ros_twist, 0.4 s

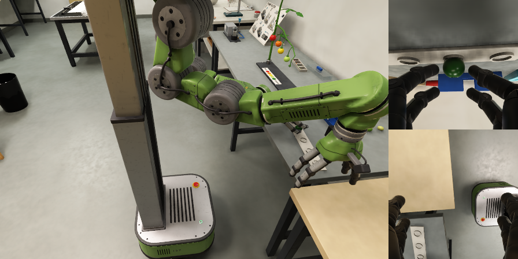R 428 -420 973, 0 0 -100, -100 4 0, 126, tips 18 -74 147, 18 74 147, -18 74 147, -18 -74 147. L 606 -18 824, 81 -13 -57, 19 98 4, 39, tips 18 28 147, 18 -27 146, -18 -27 147, -18 28 147. Base. Camera 48 -768 1456, 8 77 -63, 99 -10 -1

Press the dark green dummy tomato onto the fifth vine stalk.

right_twist: {linear: {x: 0.000, y: 0.000, z: 0.000}, angular: {x: 0.00, y: 0.00, z: 0.00}}
right_gripper: {position: 0.126}
right_thumb: {thumb_x: 0.000, thumb_y: 0.000, thumb_z: 0.000}
right_index: {index_x: 0.000, index_y: 0.000, index_z: 0.000}
right_middle: {middle_x: 0.000, middle_y: 0.000, middle_z: 0.000}
right_ring: {ring_x: 0.000, ring_y: 0.000, ring_z: 0.000}
left_twist: {linear: {x: 0.013, y: -0.002, z: -0.012}, angular: {x: 0.00, y: 0.00, z: 0.00}}
left_gripper: {position: 0.038}
left_thumb: {thumb_x: 0.000, thumb_y: -0.005, thumb_z: 0.000}
left_index: {index_x: 0.000, index_y: 0.003, index_z: 0.000}
left_middle: {middle_x: 0.000, middle_y: 0.004, middle_z: 0.000}
left_ring: {ring_x: 0.000, ring_y: -0.004, ring_z: 0.000}
cmd_vel: {linear: {x: 0.000, y: 0.000}, angular: {z: 0.000}}
